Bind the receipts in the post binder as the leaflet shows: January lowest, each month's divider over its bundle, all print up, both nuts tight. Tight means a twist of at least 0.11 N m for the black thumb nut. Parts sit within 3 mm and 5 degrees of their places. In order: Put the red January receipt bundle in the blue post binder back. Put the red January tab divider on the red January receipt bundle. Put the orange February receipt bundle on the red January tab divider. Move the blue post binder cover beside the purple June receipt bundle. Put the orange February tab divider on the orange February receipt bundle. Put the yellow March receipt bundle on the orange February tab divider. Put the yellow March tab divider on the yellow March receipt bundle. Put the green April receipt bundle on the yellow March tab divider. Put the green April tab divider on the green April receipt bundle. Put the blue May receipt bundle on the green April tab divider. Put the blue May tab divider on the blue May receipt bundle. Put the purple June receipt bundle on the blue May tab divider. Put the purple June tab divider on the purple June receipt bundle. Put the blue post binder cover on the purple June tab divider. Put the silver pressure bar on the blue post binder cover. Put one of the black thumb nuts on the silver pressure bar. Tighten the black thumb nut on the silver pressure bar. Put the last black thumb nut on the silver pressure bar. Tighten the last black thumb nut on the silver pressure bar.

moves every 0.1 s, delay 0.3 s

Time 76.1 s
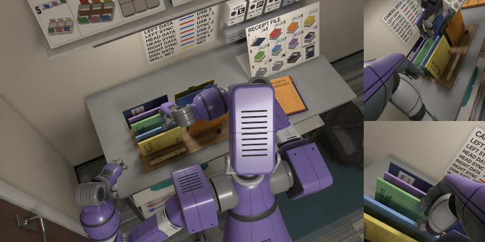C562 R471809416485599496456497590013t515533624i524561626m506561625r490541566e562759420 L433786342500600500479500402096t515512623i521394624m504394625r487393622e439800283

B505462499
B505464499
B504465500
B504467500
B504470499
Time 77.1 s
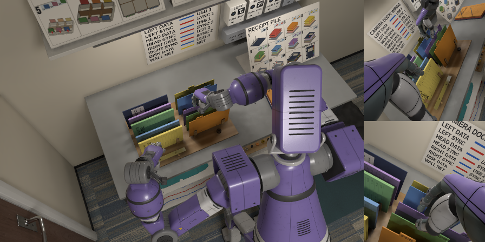C562 R505809433484599496456497590013t515533624i524561626m506561625r490541566e596759436 L467786359500600500478500402096t515512623i521394624m504394625r487393622e473800300

B500496499
hold
hold
hold
hold
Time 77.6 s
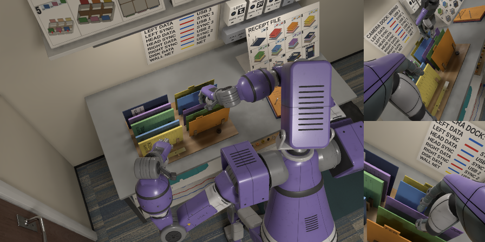C562 R512809436484599496457497590013t515533624i524561626m506561625r490541566e602759439 L473786362500600500478500402096t515512623i521394624m504394625r487393622e479800303

R502503485503501497500
R503508472505502495500e482504493
R501517477504502496500e486517495
R500524490e491521497
R501517499500500499500e497513499
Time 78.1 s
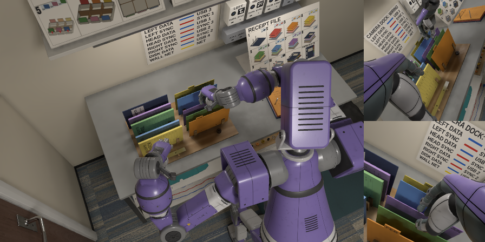C562 R512809434486599497457496590013t515533624i524561626m506561625r490541566e601758438 L473786362500600500478500402096t515512623i521394624m504394625r487393622e479800303

R501507500
hold
hold
R500507500t500502500i500497500m500498500e500510500
R500513500t500504499i500497499e502520500
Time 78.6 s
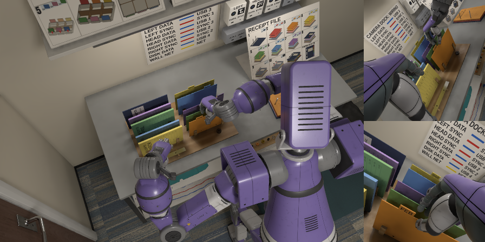C562 R513817428490599501459495591013t515533624i524561626m506561625r490541566e597765437 L473786362500600500478500402096t515512623i521394624m504394625r487393622e479800303

R500515500t500501500i500498500e501519499
R500513500t500505499i499497499m500498499
R500509500t501510497i499495498m500496498r500500497
Rt500499500i500501500m500500501r500499500
Rt499496501i501502501r500500501
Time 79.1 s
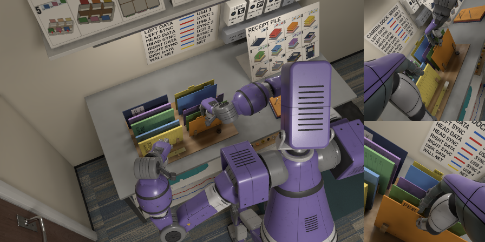C562 R513821428490599501458495591008t515535624i524559625m506559625r490541566e597771437 L473786362500600500478500402096t515512623i521394624m504394625r487393622e479799303

Rt499493502i501503501r500500502
Rt499497501
Rm500502500
R500500501
R499500501
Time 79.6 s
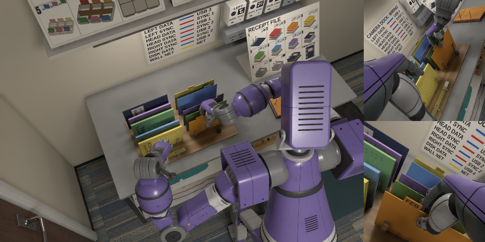C562 R513824428490599501458495591007t515536624i524559625m506558625r490540566e597772437 L473786362500600500478500402096t515512623i521394624m504394625r487393622e479800303

hold
Rm500503501
hold
R500500501
Rt500505500i500496500m500497501
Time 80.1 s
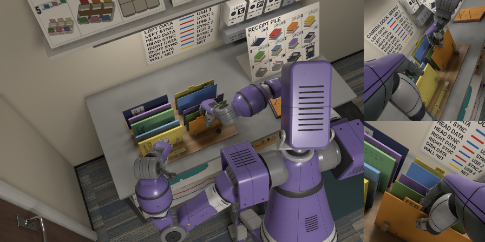C562 R513823428490599501458495591009t515534624i524559625m506557624r490540566e597772437 L473786362500600500478500402096t515512623i521394624m504394625r487393622e479800303

hold
Rt500505500i500495500m500496500
Rt500505500i499495500m500495500
Ri500495500
Rt501505498i499498499m500498499r500500499
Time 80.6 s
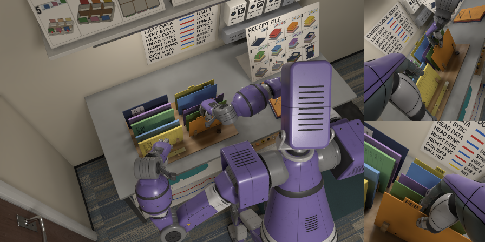C562 R513823428490599501458495591003t515538624i524556625m506556626r490540566e597772437 L473786362500600500478500402096t515512623i521394624m504394625r487393622e479799303

R500493500t502512495i499497498m500496497r500500497
R499481501498500499500t502517493i498495497m499494496
R499468501497500499500t502515494m499493496r500500497
R500458501497500499500i498493498m499492496r500500497
R512463503495503498500t502514495e509471504
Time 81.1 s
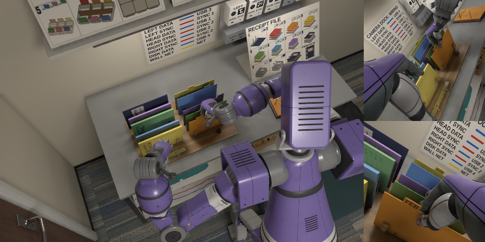C562 R513822428490599501458495591000t515540624i524553625m506553626r490540565e597771437 L473786362500600500478500402096t515512623i521394624m504394625r487393622e479800303

R532479506491508496500i498493497r500500497e524476509
R548493509489512496500e534492512
R554500510488513496500i499493497r500501497e542503513
R554507509487513496500
R552514508487514496500
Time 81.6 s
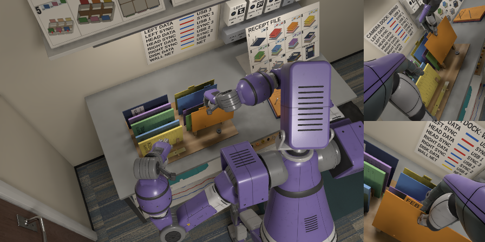C562 R519806430493599492463505593000t515541624i523553625m506553625r490540561e602760439 L473786362500600500478500402096t515512623i521394624m504394625r487393622e479800303

R552521508486514497500r500501498
R551524507486514498500
R552524507486515498500
R551520506485515499500
R552518506484516500500
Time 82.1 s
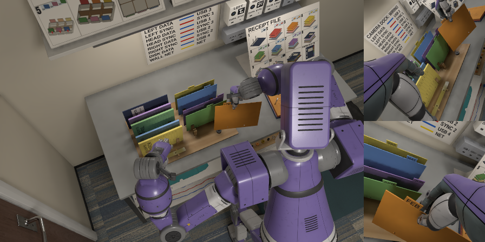C562 R546810434495596472487527595000t515541624i524553625m506553625r490542557e625764445 L473786362500600500478500402096t515512623i521394624m504394625r487393622e479800303

R549515506485516501500
R547513507485516502500
R544512507485516503500
R541510509486516504500
R538509510486515505500
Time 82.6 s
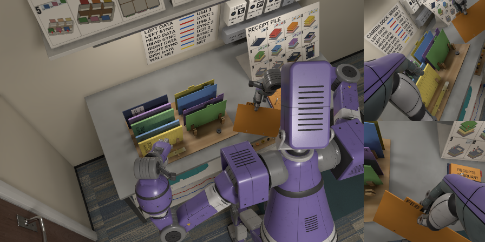C562 R573820438484585450514552584000t515541624i524553625m506553625r490542556e653773442 L473786362500600501478500402096t515512623i521394624m504394625r487393622e479800303

R535509511487515505500
R533509512487515506500
R531507515488515507500
R529506517489515508500
R528505518490515508500t501515494i499494498r500501500
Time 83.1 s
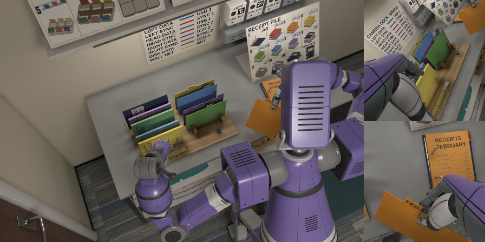C562 R593825442462568437530573561000t515541624i524553625m506553625r490542556e675777431 L473786362500600500478500402096t515512623i521394624m504394625r487393622e479800303

R526505520490515509500
R525504523491515509500
R525503525492515510500
R524501527492514510500
R524500529493514510500
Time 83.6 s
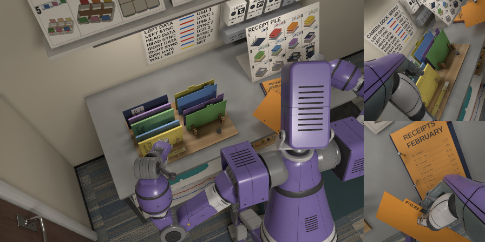C562 R607828452436547439532588535000t515541624i524553625m506553625r490543556e686778421 L473786362500600500478500402096t515512623i521394624m504394625r487393622e479800303

R523501531493515511500
R523501533494515511500
R522500534495514510500
R522499536496513510500
R519503531497512509500
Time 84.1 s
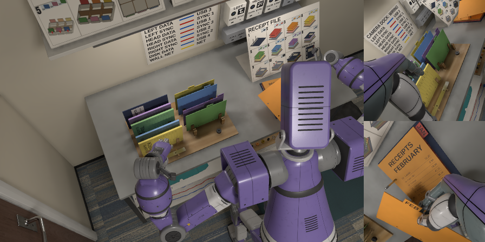C562 R619828468414525454521597513000t515541624i524553625m506553625r490543556e688780419 L473786362500600500478500402096t515512623i521394624m504394625r487393622e479800303

R513510523498509507500
R508511513499505504500
R503506505
R501502501500501500500
hold
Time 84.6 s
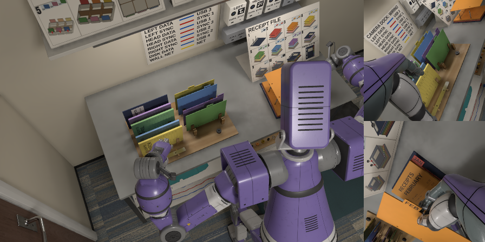C562 R628829486404506473506600503000t515541624i524553625m506553625r490543556e682785424 L473786362500600500478500402096t515512623i521394624m504394625r487393622e479800303

hold
R499501499499501498500
R499502498499501495500
R499502498499502494500
R500502499500502495500
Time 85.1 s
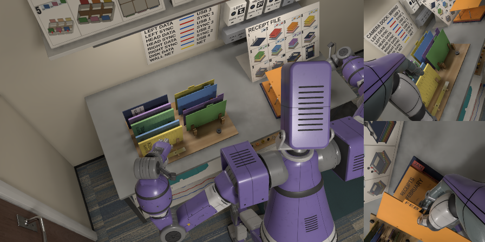C562 R629830487403505475505600503000t515541624i524553625m506553625r490543556e681786424 L473786362500600500478500402096t515512623i521394624m504394625r487393622e479800303

R500501499500501497500
hold
R500500500
hold
hold
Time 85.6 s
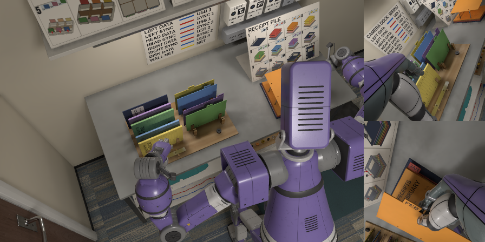C562 R629831486403513478513599502000t515541624i524553625m506553625r490543556e683784423 L473786362500600500478500402096t515512623i521394624m504394625r487393622e479800303

R500503500500499500500
R500505500
R500507500
R500508500
R500508500
R501507500
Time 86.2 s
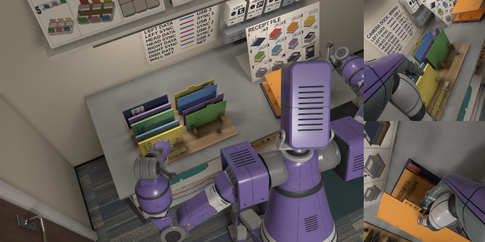C562 R629833486404513477513599502000t515541624i524553625m506553625r490543556e682785423 L473786362500600500478500402096t515512623i521394624m504394625r487393622e479800303

hold
hold
R499500500
hold
hold
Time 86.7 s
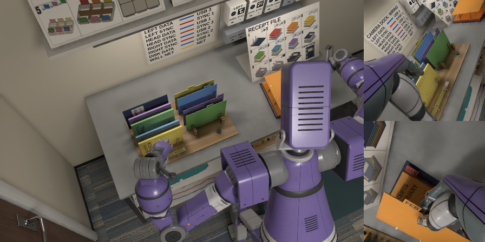C562 R629836486404513477513599502000t515541624i524553625m506553625r490543556e681786424 L473786362500600500478500402096t515512623i521394624m504394625r487393622e479800303

hold
R500500499
hold
hold
hold
R500502500501500496500t501507498i499497499m500496498
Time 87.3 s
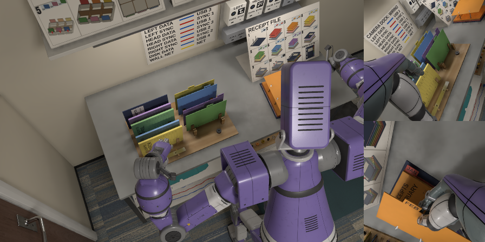C562 R629836486404513477513599502000t515541624i524553625m506553625r490543556e681786424 L473786362500600500478500402096t515512623i521394624m504394625r487393622e479800303

R500505500502500491500t501500500i500499500m500499500
R499507499504500487500t500499500i500501500m500501500e506490499
R498508499504500485500t500499500i500502500m500502500
R497509499504500484500t500498500i500503500m500502500
R497510500504500484500t500498500i500504500m500502500
R498509500504500484500t500494500i500506500m500506499r500498504
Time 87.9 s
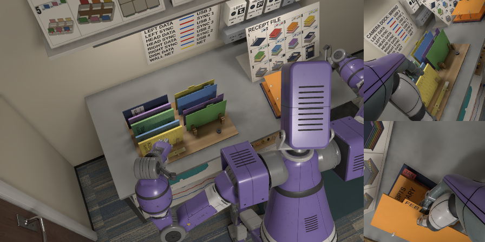C562 R629839486406525477524597505000t515539624i524553625m506554626r490543556e683784423 L473786362500600500478500402096t515512623i521394624m504394625r487393622e479800303

R498509500504500484500r500499505
R498509499504500484500m500504500r500499505
R498509499504500484500r500499505
R500508500504500486500i499501500r500499505
R502506501503500488500r500499504
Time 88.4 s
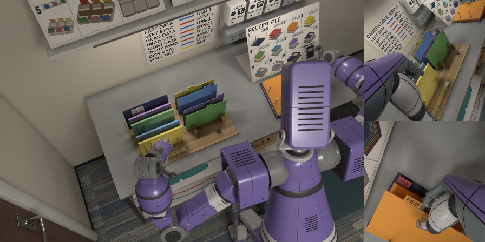C562 R629845486417553480551585513011t515534624i524560625m506561625r490542559e683781423 L473786362500600500478500402096t515512623i521394624m504394625r487393622e479800303

R508503502502500492500
R513501503501500496500
R517500504500500498500
R516497504500500497500
R510486501502499494500
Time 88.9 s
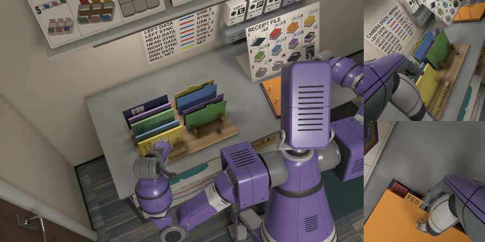C562 R630849486431571485569570518014t515533624i523562625m506562626r490541566e682780425 L473786362500600500478500402096t515512623i521394624m504394625r487393622e479800303

R503476495504497490500
R491477478505491489500
R480482462505484490500
R471487456506480491500
R464487459507478492500e503493498
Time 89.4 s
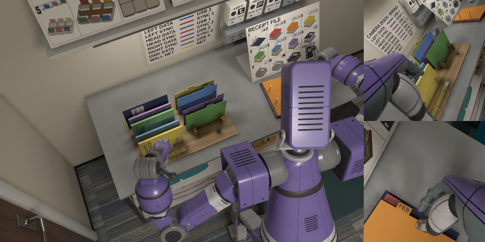C562 R636844487439578486575563522014t515533624i523562625m506562626r490540566e684777424 L473786362500600500478500402096t515512623i521394624m504394625r487393622e479800303

R458487465507477493500e493495508
R453487471508476493500
R448487476509476494500
R448488482509478495500
R456491487507483497500
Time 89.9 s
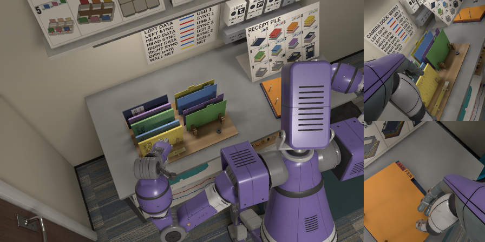C562 R622836466459589479570545555014t515533624i523562625m506562626r490540566e687773421 L473786362500600500478500402096t515512623i521394624m504394625r487393622e479799303

R465493491505487498500
R481496495503493499500
R494499499
hold
hold
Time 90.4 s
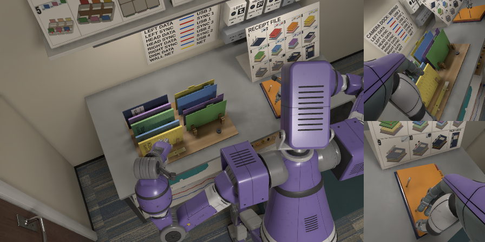C562 R599831456474595481549530582014t515533624i523562625m506562626r490540566e674775432 L473786362500600500478500402096t515512623i521394624m504394625r487393622e479800303

hold
B500503500
B499508500
B498514500
B497519501
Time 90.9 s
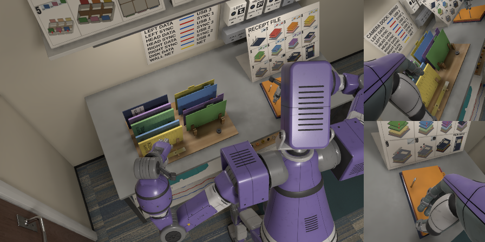C562 R597830456474595482547529584014t515533624i523562625m506562626r490540566e672775433 L473786362500600500478500402096t515512623i521394624m504394625r487393622e479800303

B496525501
B495529501
B495532501
B495534501
B495536501
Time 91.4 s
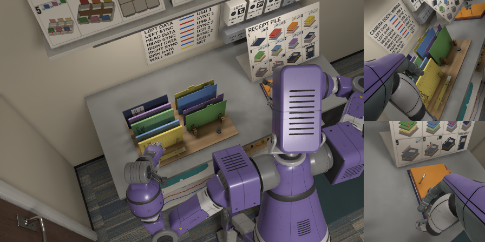C562 R589830452474595482547529584014t515533624i523562625m506562626r490540566e665775429 L464786357500600500478500402096t515512623i521394624m504394625r487393622e472800299

B495537501
B495536502
B494536502
B494534501
B495531501
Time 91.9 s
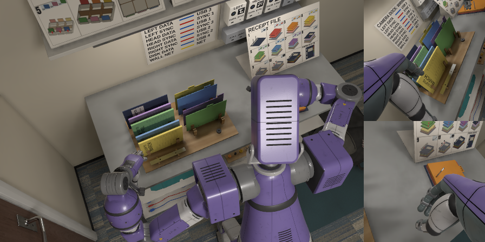C562 R571830444474595482547529584014t515533624i523562625m506562626r490540566e648775422 L447786348500600500478500402096t515512623i521394624m504394625r487393622e455800291

B496527501
B497523501
B498517500
B498512500
B499507500
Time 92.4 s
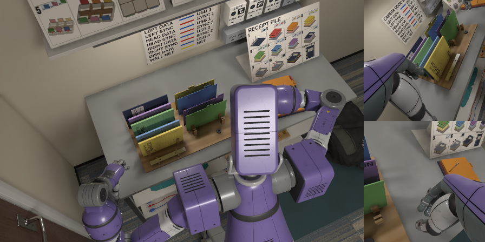C562 R555830436475595482546529584014t515533624i523562625m506562626r490540566e632775414 L431786340500600500479500402096t515512623i521394624m504394625r487393622e440800282

hold
hold
hold
hold
hold
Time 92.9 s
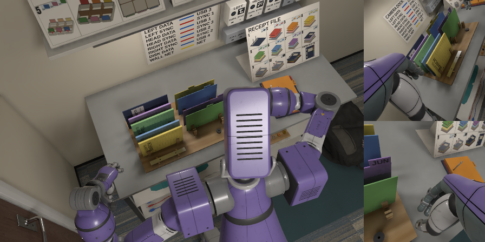C562 R551830434475595482546529584014t515533624i523562625m506562626r490540566e626775412 L427786338500600500479500402096t515512623i521394624m504394625r487393622e434800280

hold
hold
R490494498502496500500
R478487495504492499500
R466481493505489499500
R458478492506486499500
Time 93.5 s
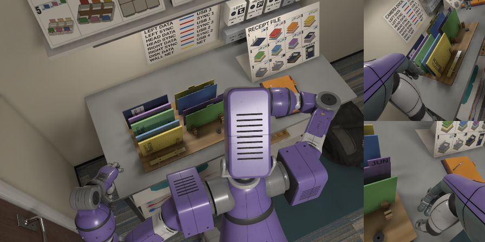C562 R551830434475595482546529584014t515533624i523562625m506562626r490540566e626775412 L427786338500600500479500402096t515512623i521394624m504394625r487393622e434800280

R455476491507485499500
R454476490508485500500
R453480490507486500500
R452484489507485500500
R451489488507485501500
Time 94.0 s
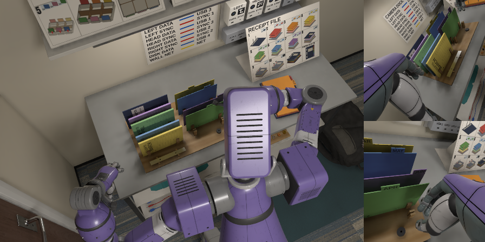C562 R533820430479597486527519594014t515533624i523562625m506562626r490540566e612772419 L427786338500600500479500402096t515512623i521394624m504394625r487393622e434799280

R451494487507485502500
R451498486507486503500
R451499485507486503500
R450500484506486503500
R451500483506486503500
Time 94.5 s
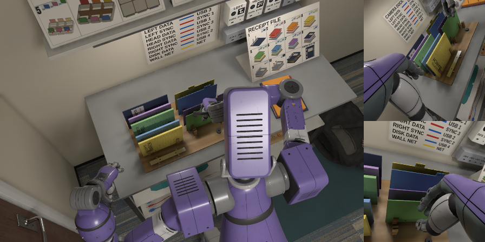C562 R508813423481598494500506600014t515533624i523562625m506562626r490540566e589769423 L427786338500600500479500402096t515512623i521394624m504394625r487393622e434799280

R452499482506487504500
R452499482506487504500
R452500482505487504500
R456503482505488504500
R470510487503492503500
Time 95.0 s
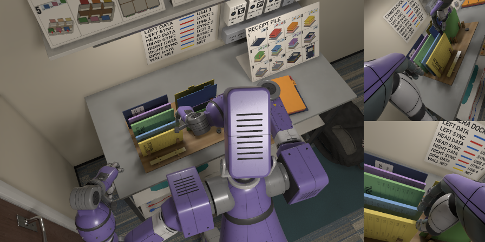C562 R482813413477597500475495597014t515533624i523562625m506562626r490540566e568769421 L427786338500600500479500402096t515512623i521394624m504394625r487393622e434799280

R484516493501496502500
R494513498
R499505500500499501500
hold
hold
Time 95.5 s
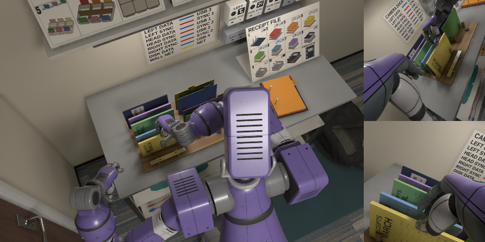C562 R463816405472596501459487590014t515533624i523562625m506562626r490540566e554771416 L427786338500600500479500402096t515512623i521394624m504394625r487393622e434799280

hold
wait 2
R501501501
hold
R500500500
hold
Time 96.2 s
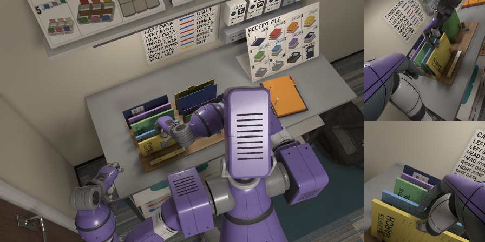C562 R463818405471596501458486590014t515533624i523562625m506562626r490540566e555772416 L427786338500600500479500402096t515512623i521394624m504394625r487393622e434800280

hold
R500507500t501502499i500499499m500498499
R500513500t501508498i500497499m500496498r500500499
R500516500t500502500i500499500m500499500r500499500
R500514500t500506499i500498500m500497499r500500499
R500509500t501509497i499495499m499496499r500500497
Rt501512496i499494498m499495498
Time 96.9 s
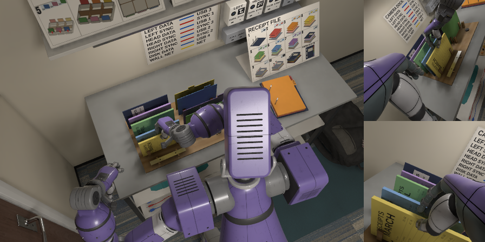C562 R463820405471596501458486590010t515535624i523560625m506560625r490540566e555773416 L427786338500600500479500402096t515512623i521394624m504394625r487393622e434800280

Rt501509497m500497499r500500497
Rt501506498i500497499r500500497
Rt501507497
Rt501516494i499493498m499493497r500500497
Rt502523490i498490496m499490495r500501497
hold
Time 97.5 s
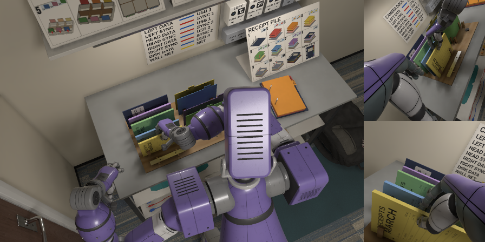C562 R463824405471596501458486590004t516538623i523558624m506557624r490540561e555775416 L428786338500600500479500402096t515512623i521394624m504394625r487393622e434800280

R500499502t503523490i498489496m499490495r500501498
R499488502496500498500r500501498
R499474503493501497500
R499460503491500497500m500489495r500501499
R499452502492500497500
R499445502495503498500
